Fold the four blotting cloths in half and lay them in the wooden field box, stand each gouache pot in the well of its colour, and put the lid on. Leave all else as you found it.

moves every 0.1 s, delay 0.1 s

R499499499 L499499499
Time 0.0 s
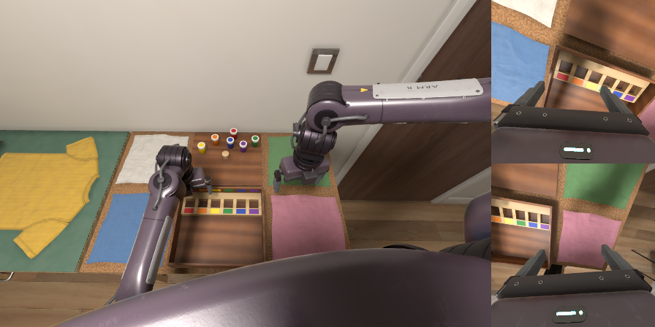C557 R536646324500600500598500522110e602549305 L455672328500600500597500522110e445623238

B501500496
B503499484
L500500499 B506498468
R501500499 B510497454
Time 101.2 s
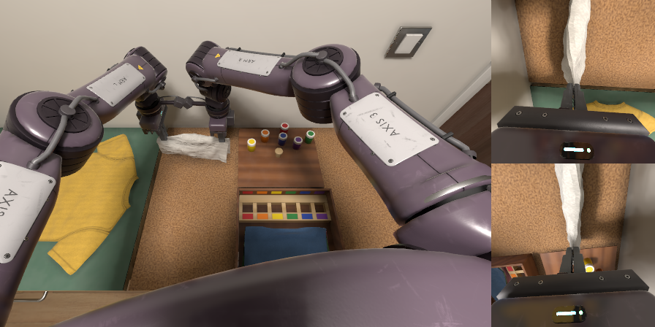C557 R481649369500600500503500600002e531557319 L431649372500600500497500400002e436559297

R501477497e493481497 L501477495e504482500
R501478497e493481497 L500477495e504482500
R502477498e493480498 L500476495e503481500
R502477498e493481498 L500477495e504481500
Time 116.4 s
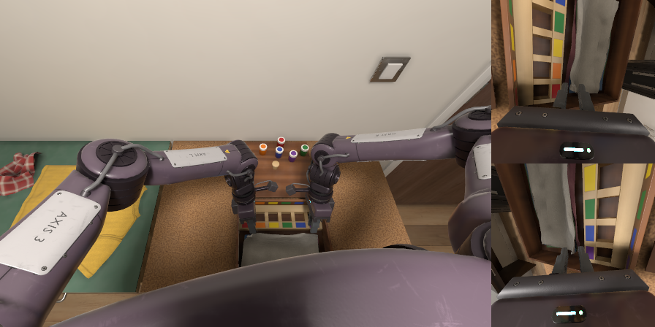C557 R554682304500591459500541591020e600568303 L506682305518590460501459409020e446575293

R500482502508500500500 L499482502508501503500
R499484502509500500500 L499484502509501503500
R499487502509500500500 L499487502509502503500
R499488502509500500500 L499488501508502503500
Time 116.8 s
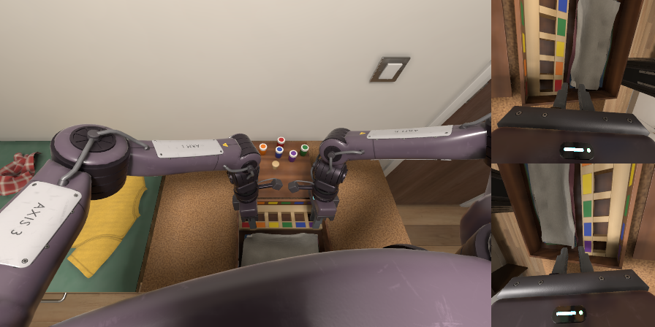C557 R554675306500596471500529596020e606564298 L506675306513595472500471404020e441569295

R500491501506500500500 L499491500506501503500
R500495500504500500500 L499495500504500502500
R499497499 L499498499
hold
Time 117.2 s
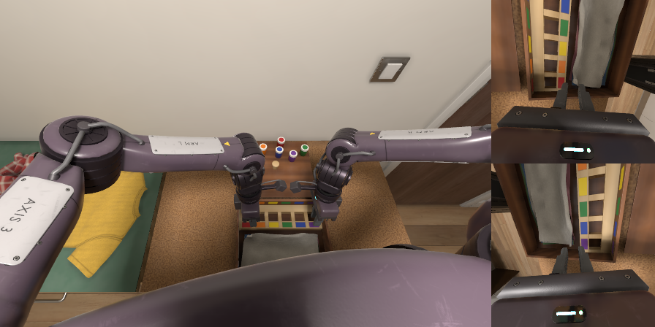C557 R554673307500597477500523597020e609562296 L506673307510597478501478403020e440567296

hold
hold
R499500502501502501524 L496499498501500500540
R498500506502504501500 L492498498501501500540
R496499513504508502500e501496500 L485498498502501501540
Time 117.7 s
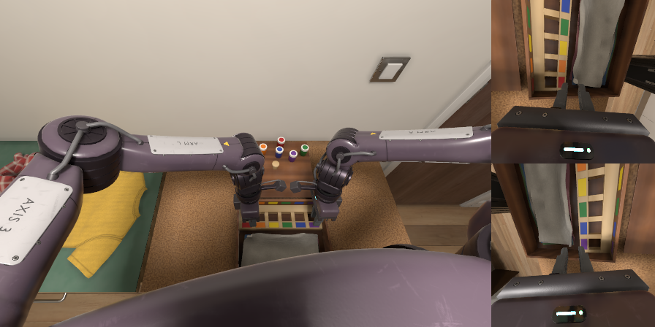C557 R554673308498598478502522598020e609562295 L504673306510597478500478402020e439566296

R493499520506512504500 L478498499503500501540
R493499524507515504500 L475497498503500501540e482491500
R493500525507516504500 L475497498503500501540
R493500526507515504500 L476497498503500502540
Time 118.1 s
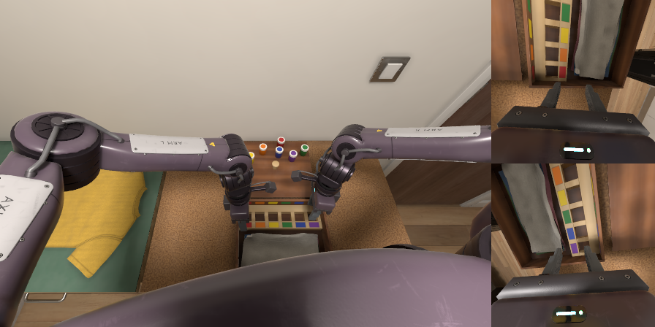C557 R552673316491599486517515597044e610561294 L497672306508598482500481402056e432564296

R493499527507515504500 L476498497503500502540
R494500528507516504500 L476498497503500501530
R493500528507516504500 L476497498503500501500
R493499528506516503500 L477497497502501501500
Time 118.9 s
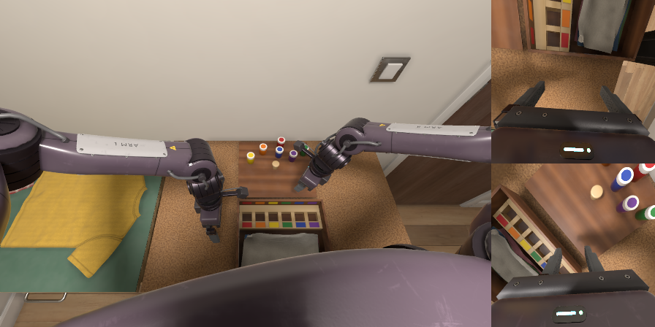C557 R547673343480597514562501578044e609564295 L476670305504599491500491400110e414558291

R493499530505516502500 L480499497502500501500
R494499530504517502500 L481498497502500501500
R494500528504517502500 L482498496502500501500
R495500528504517501500 L483499497503500501500
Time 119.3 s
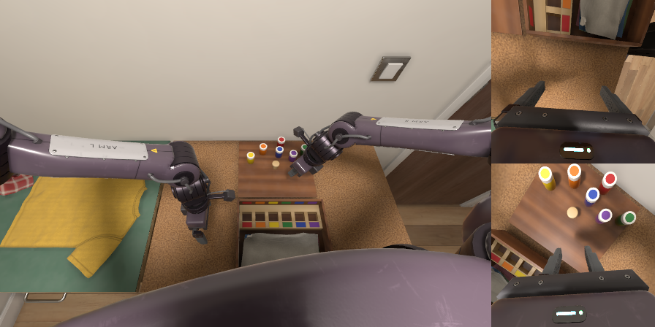C557 R545673357482595525580499560044e605566299 L467669304503600494500494400110e408555289

R495500529504516501500 L483499497502501501500
R494500530504516502500 L482498497502501501500
R494501531504517502500 L483498497502500501500
R494501532504517502500e476507516 L483499497502500501500
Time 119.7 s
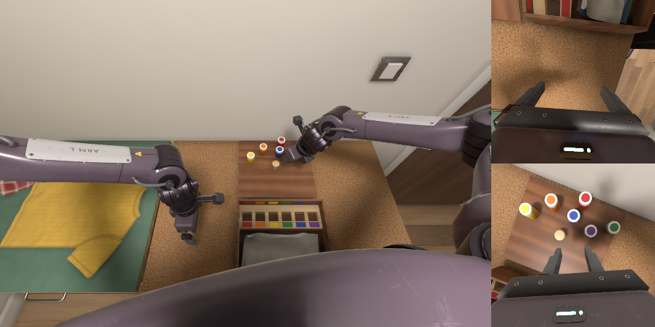C557 R543674370488593534593499538044e598570304 L460669304501600497499497400110e402554286

R494502534503517501500e473508516 L483499496502500501500e485505488
R493502538503516501500e468512516 L481499496
R493506539503515501500e462514516 L481500495501500500500
R494511539502513501500 L483499495
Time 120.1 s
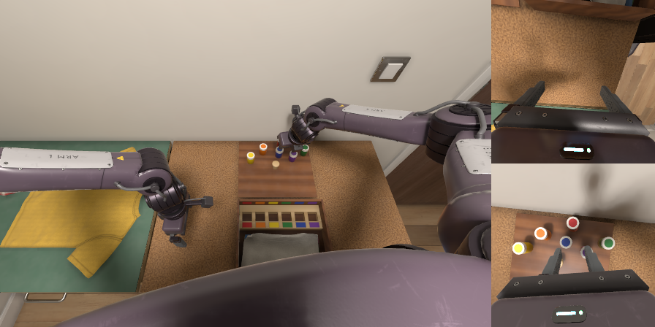C557 R541675384494592540599499516044e590573309 L453669302500600499499499400110e397555282

R495517534501509501500 L487499494
R497516522501505500500 L491499495
R499511511501503499500 L495500496
R500505504
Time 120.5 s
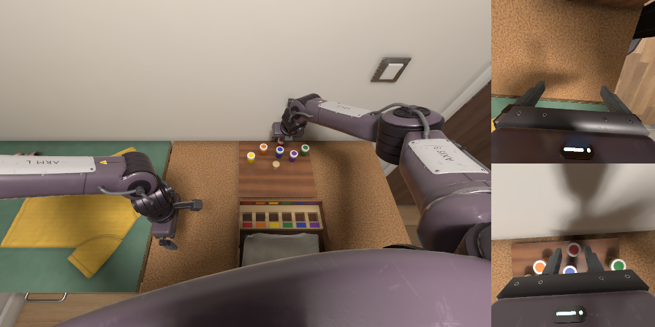C557 R539683400500591542600500501044e571580314 L448669301500600500499500400110e393554277

R501501499500500500500
hold
hold
hold
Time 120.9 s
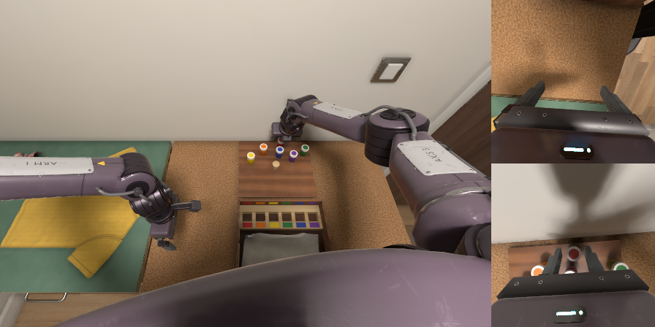C557 R539684401500591542600500500044e569581314 L447669300500600500499500400110e393554278

hold
R500498498 L500499500
hold
R501498498
hold
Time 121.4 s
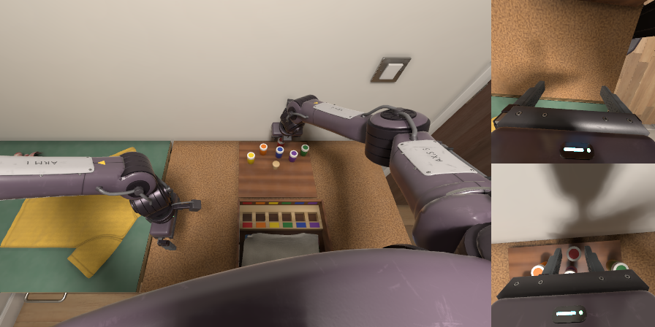C557 R539684401500591542600500500044e570581314 L448669301500600500499500400110e393554278

hold
hold
R500500499
R500503499
R501507498
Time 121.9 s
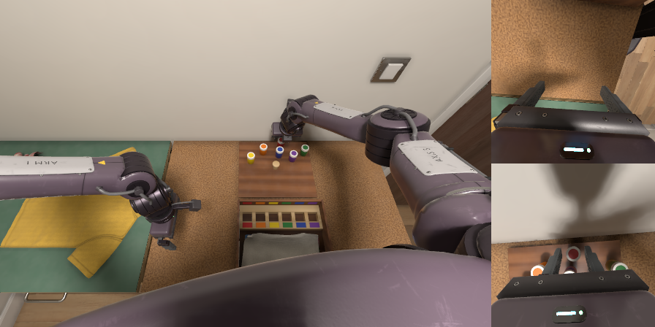C557 R539684401500591542600500500044e569581314 L447669301500600500499500400110e393554278

R501510498
R500511499
R500511499
R500508498 L500500499
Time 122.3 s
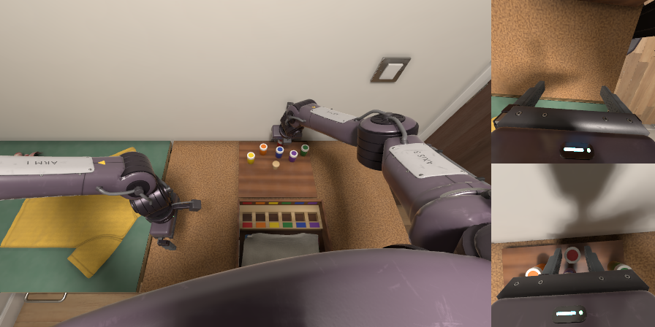C557 R539689401500591542600500500044e564585313 L447669301500600500499500400110e393554278

R501504497
hold
R501499498
hold
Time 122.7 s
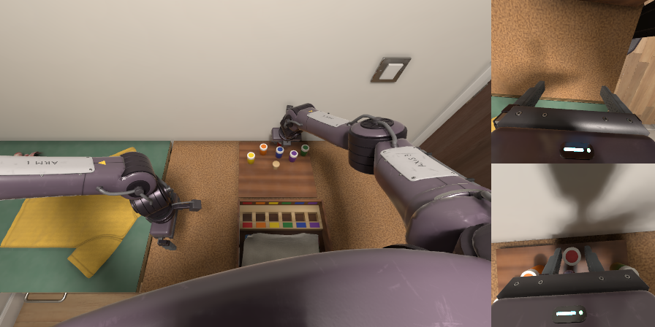C557 R540691401500591542600500500044e563585313 L448669301500600500499500400110e393554278

hold
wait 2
R500498497
R500497497
R500497497
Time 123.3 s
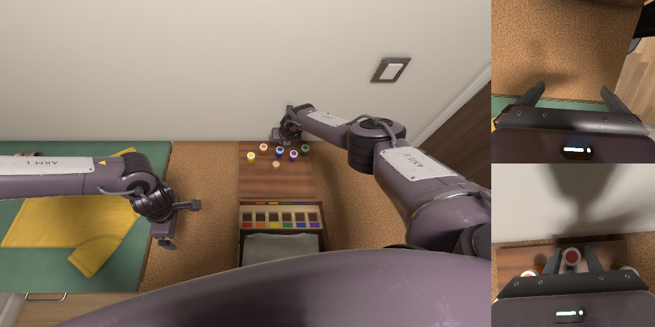C557 R540692401500591542600500500044e562586313 L448669301500600500499500400110e393554278

hold
hold
R501499498501500500497
hold
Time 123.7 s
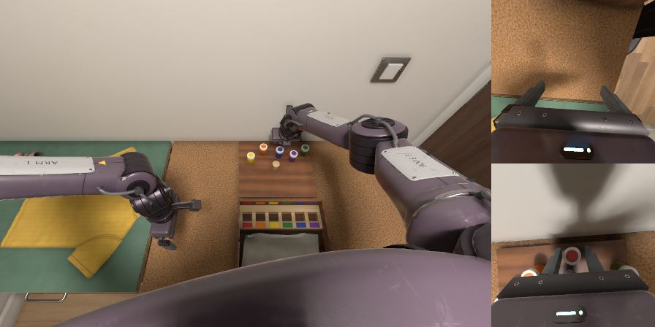C557 R540691401500591542600500500044e563585313 L448669301500600500499500400110e393554278

hold
hold
R500498497500500500497
hold
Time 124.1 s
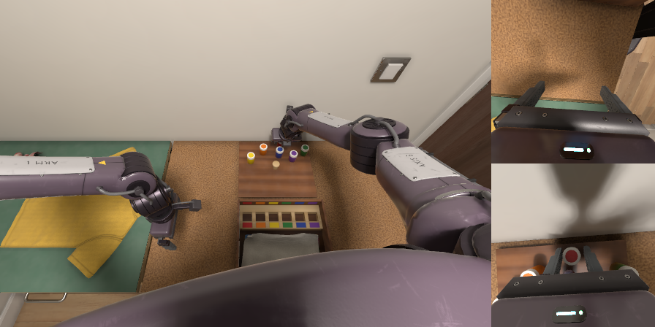C557 R540691401500590543600500500038e564585313 L448669301500600500499500400110e393554278

R500498498500500500497
hold
R499498498500500500497
hold
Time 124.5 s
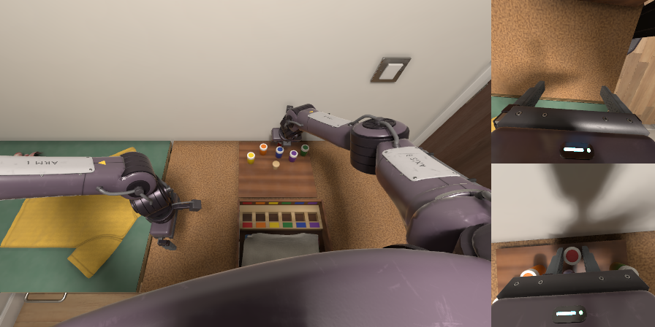C557 R540691401500591542600500500032e563585313 L448669301500600500499500400110e393554278

R500498498500500500497
hold
R500498498500500500497
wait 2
R501493497
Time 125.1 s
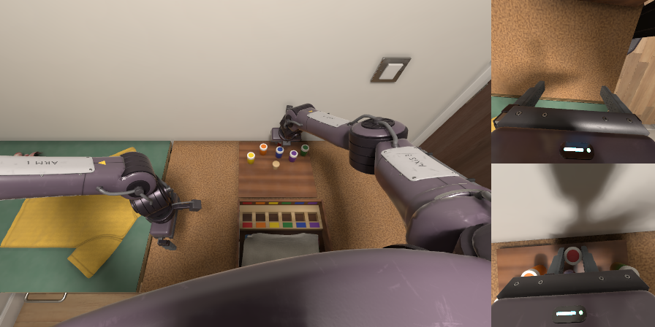C557 R539691401500591542600500500031e563585313 L448669301500600500499500400110e393554278

R501485497
R501473497
R499465494500499501500e525480504
R496465484500495501500e531478501
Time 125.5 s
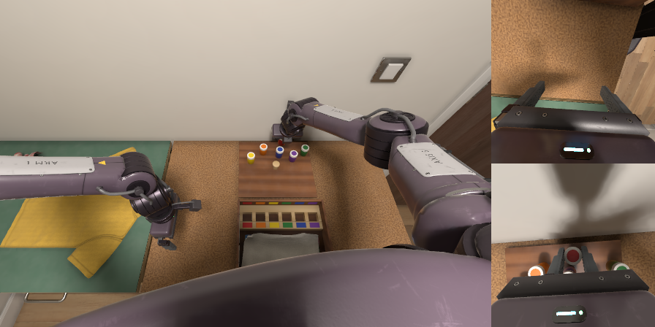C557 R539681400499591542600500501031e573579314 L448669301500600500499500400110e393554278

R492472474500490500500
R489482468500486500500
R486492466500484500500
R485497467500483500500
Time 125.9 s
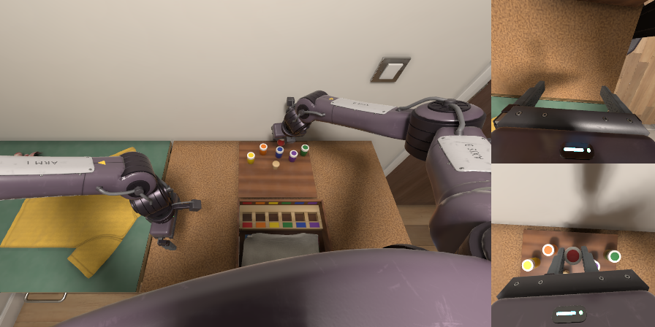C557 R535673388491590542598500520031e587573310 L447669301500600500499500400110e393554278

R484498469500483500500
R485498470500483500500
R485498470500483500500
R485498470500483500500e506494498
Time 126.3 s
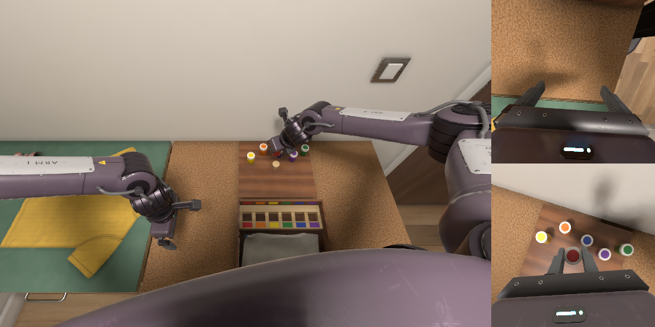C557 R529673376482590539591500541031e592572308 L448669301500600500499500400110e393554278

R485498471500483500500
R484498471500483500500
R485499470500483500500
R485499469500483500500
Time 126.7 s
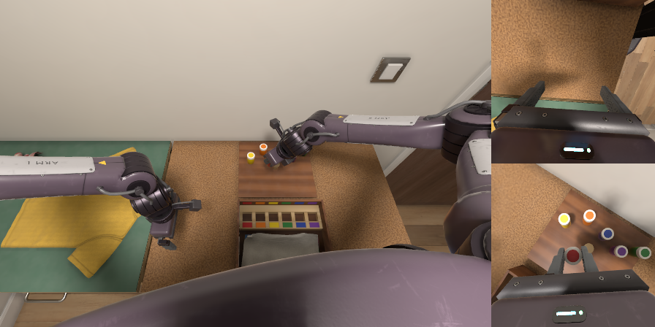C557 R521672362472590532575500566031e596570306 L447669301500600500499500400110e393554278

R485499468500483500500
R485499468500483500500
R485500468499483500500
R485500468499483500500e497498503
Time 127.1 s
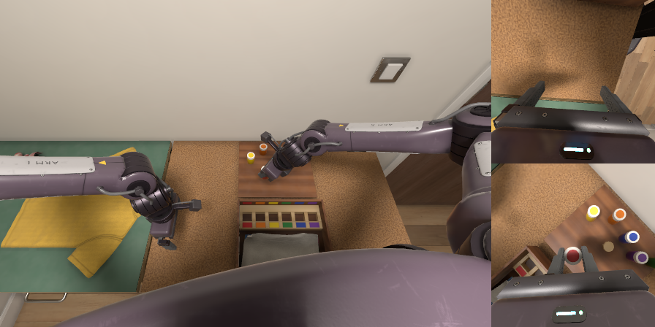C557 R516672350466591525558500581031e598569305 L447669301500600500499500400110e393554278

R485500468500483500500e496498504
R485501468500483501500e496500503
R485501468500483501500
R486501468500483500500
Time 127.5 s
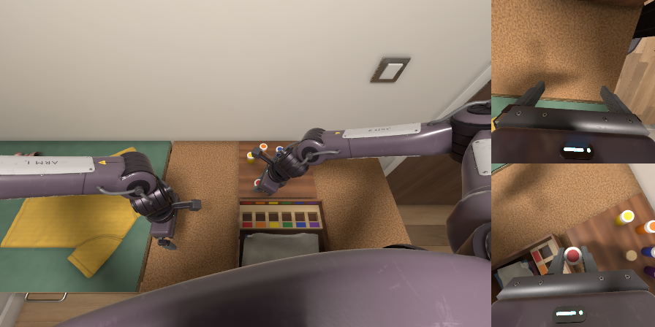C557 R508673335459590513532501595031e597569306 L448669301500600500499500400110e393554278

R486502467500483500500
R486504467500483500500
R487507468500484500500
R491518476500488500500
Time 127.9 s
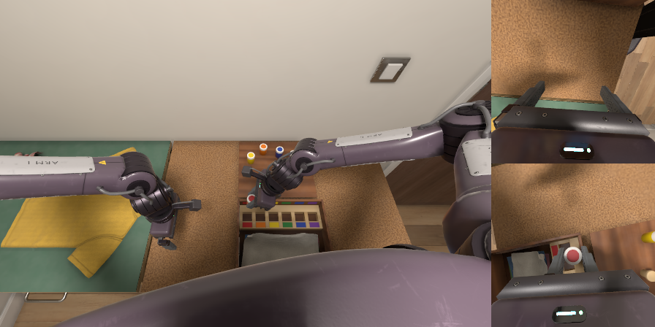C557 R502675321458590503507500600031e594571307 L447669301500600500499500400110e393554278

R494528485500493500500e484514505
R498525493500497500500e487511504
R500516497
R500507499
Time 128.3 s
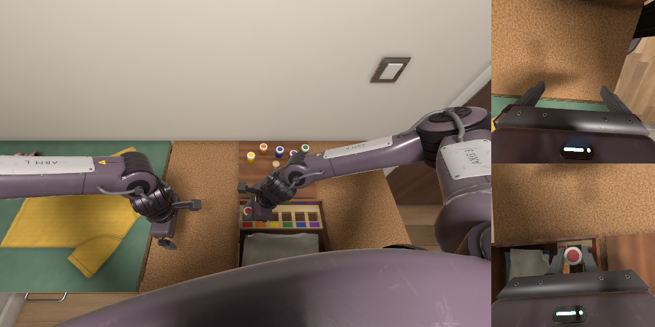C557 R501685317457591500500501600031e589575308 L448669301500600500499500400110e393554278

hold
hold
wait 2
R500499500
R500500501
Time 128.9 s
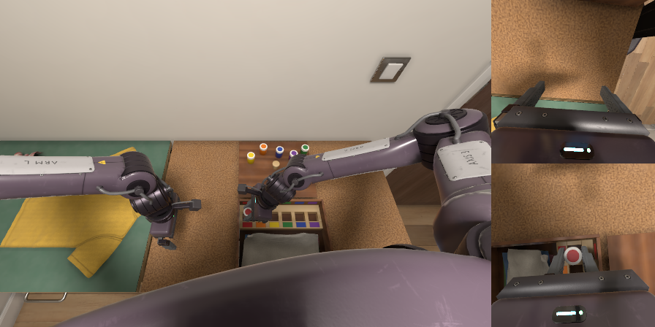C557 R501686317457591500500501600031e589576308 L448669301500600500499500400110e393554278

hold
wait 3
R500500500
hold
R500501500
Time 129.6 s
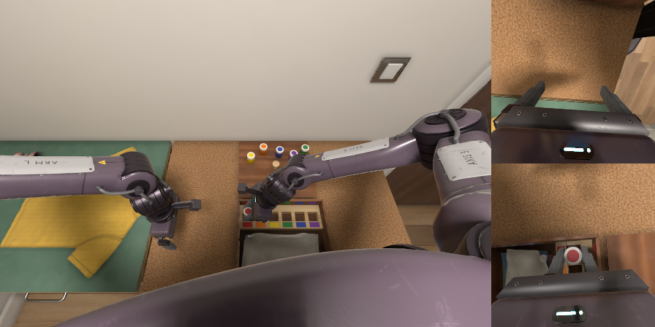C557 R501686318457591500500501600031e589576309 L448669301500600500499500400110e393554278

hold
R500501499
R500500499
hold
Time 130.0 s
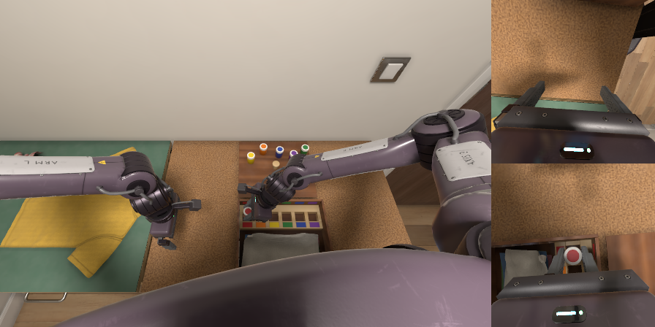C557 R500687318457590500500501600031e588576309 L448669301500600500499500400110e393554278

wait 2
R500500499
R500501499
R500502499
R500502499
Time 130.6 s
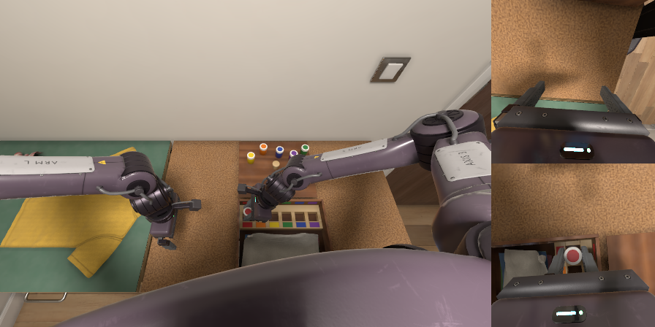C557 R500688318457590500500501600031e588577309 L448669301500600500499500400110e393554278

hold
R500501499
R501502499
hold
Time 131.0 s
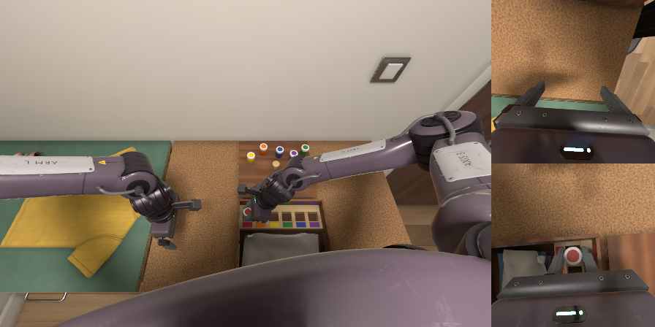C557 R500688318457590500500501600031e588577309 L448669301500600500499500400110e393554278

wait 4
R501500499
hold
hold
hold
R502501498
R502503498
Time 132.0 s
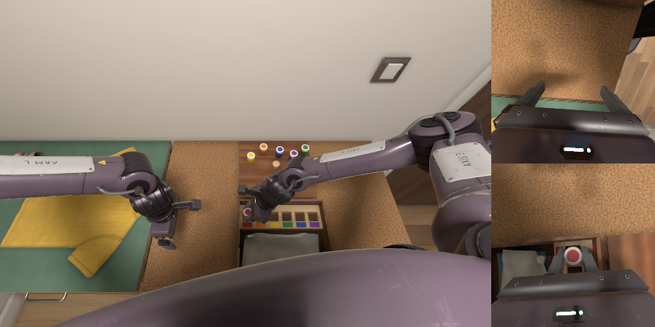C557 R500689318457590500500501600031e588577308 L448669301500600500499500400110e393554278

R501504499
R501505499
R501505499
R501504499
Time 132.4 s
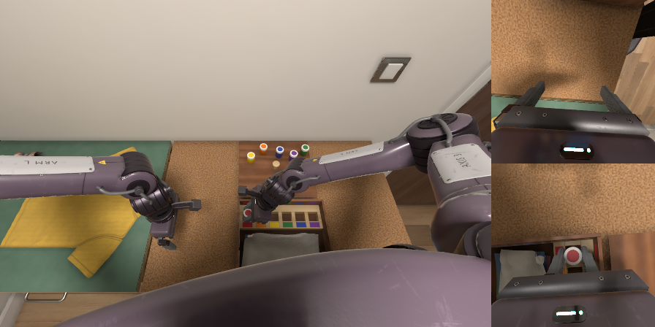C557 R501691318457590500500500600031e587579308 L448669301500600500499500400110e393554278

R501503499
R501503499
hold
hold
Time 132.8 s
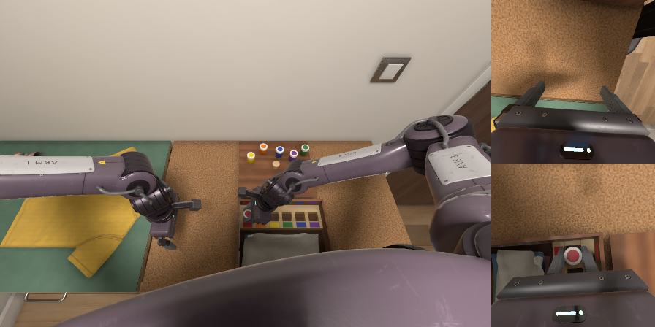C557 R500692318457590500500500600031e587580308 L448669301500600500499500400110e393554278

R501500499500500500513
hold
hold
hold
hold
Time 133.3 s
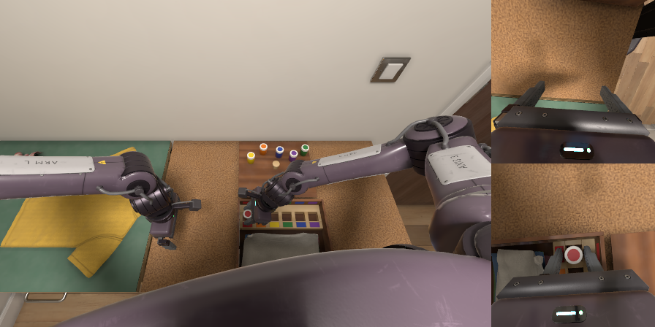C557 R501692318457590500500501600044e587580308 L448669301500600500499500400110e393554278

hold
hold
hold
R500494499
R500486500501500499500
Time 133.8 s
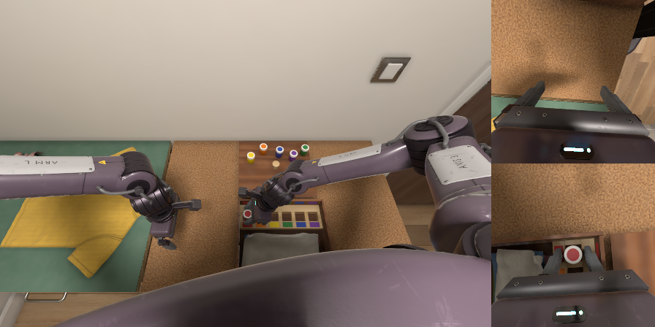C557 R501692318457590500500501600044e587579308 L448669301500600500499500400110e393554278

R500474502501501499500
R500465506500503500500e509481503
R502469517500508500500
R505478528500514500500
